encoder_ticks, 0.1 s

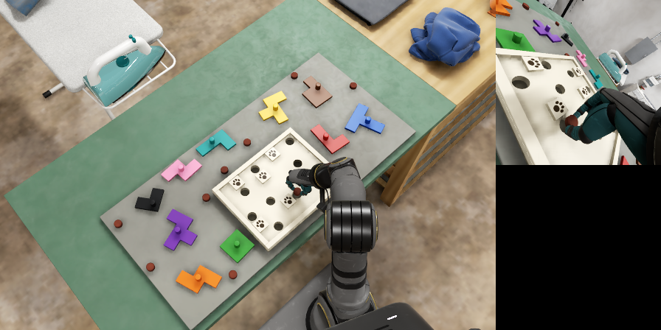R joints 21 14 -26 130 70 41 -119, 374 -175 58, 0 -1 -100, 96 29 0, 8, tips 13 24 104, 13 53 105, 6 37 54. Torso joints 564. Base. Camera 5 283 1323, 36 -29 -89, -67 -75 -3
2282,2210,1757,3523,2842,2512,698,8,13,24,104,13,53,105,6,37,54,564,0,0,2048

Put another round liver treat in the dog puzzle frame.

2285,2217,1758,3521,2849,2512,691,0,14,35,101,14,43,102,6,37,54,564,0,0,2048
